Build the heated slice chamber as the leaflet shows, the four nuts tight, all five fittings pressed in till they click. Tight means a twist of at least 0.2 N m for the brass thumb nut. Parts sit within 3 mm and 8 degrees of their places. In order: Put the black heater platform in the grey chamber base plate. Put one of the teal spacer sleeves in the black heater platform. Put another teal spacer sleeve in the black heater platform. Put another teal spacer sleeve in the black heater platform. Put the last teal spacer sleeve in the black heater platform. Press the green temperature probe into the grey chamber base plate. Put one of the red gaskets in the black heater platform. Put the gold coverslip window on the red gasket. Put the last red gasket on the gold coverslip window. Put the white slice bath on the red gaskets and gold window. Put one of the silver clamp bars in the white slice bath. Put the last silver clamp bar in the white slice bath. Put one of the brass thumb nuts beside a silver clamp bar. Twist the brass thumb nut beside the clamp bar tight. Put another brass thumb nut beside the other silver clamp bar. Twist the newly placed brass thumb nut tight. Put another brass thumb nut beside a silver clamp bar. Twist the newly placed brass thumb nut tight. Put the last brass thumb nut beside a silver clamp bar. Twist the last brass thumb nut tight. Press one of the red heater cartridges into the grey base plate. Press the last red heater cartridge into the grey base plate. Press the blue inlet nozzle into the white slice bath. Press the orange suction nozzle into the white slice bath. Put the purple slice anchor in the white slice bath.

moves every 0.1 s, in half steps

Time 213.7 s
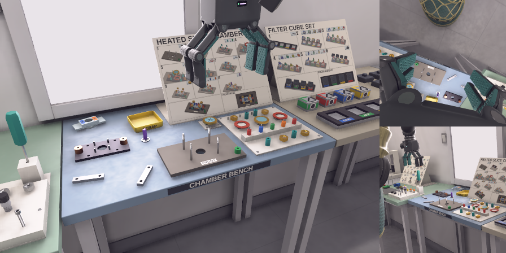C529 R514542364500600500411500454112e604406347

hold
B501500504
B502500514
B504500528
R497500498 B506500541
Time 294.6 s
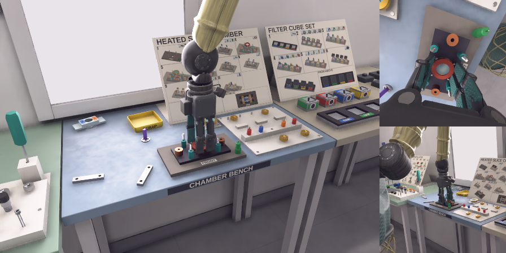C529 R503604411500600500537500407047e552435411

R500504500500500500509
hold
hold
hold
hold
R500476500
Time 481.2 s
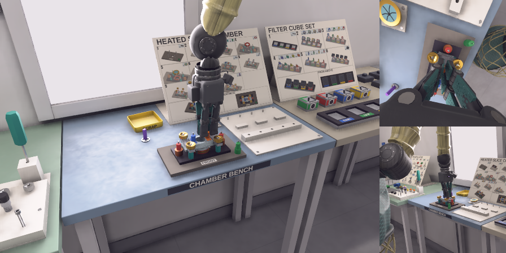C529 R508595413500600500537500407006e557427404

hold
R498494499500500500511
hold
hold
R501498498
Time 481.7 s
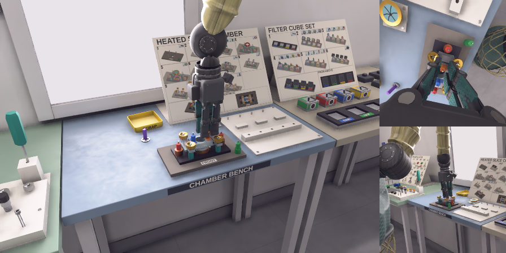C529 R508594413500600500537500407017e557426404

hold
hold
hold
R500474500
R497452500501498498509
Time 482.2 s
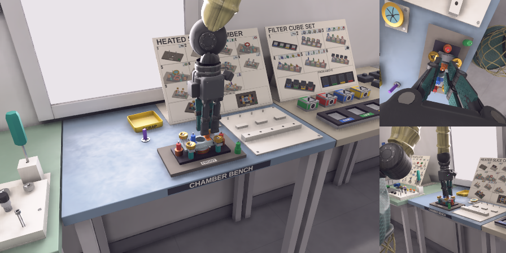C529 R508591413500600500537500407017e559425404

R478442508505488491500
R455452518506476482500
R426474533510470477500
R411498542514466476500e414538486
R404510544517464475500
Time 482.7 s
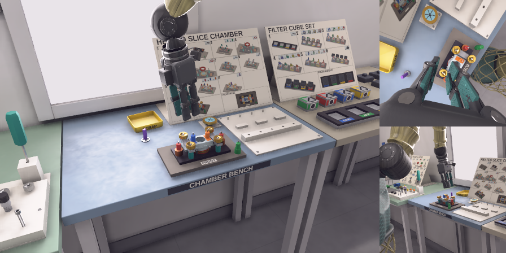C529 R492583420516598511558500419026e553426400

R401512544519464476500
R400512543519464479500
R403514543522464482500
R413518539524466483500
R430524531521468486500
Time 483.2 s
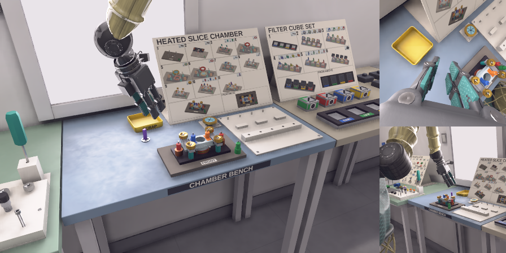C529 R469587431526591533579499439026e527440391

R453530521519474489500
R474532513515480494500
R489526504510488497500e472520481
R497518500
hold
